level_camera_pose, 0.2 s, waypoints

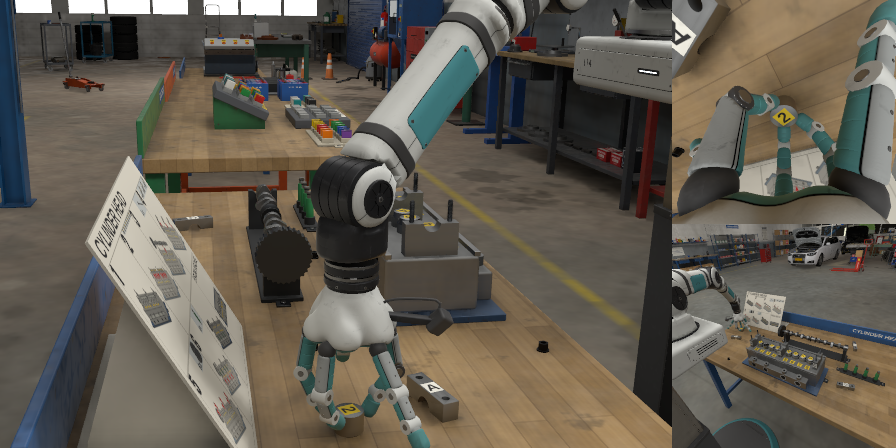R 20 438 815, 0 100 0, -93 0 -36, 30, tips 0 -23 146, 109 -35 133, 13 18 146, -13 19 146, -112 -36 130. Base. Camera 466, 0 26 96, 100 -1 0
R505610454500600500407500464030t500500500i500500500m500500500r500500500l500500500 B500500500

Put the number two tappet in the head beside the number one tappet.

R505608454500600500407500464014t500519490i494502504m489485490r510486491l507502506
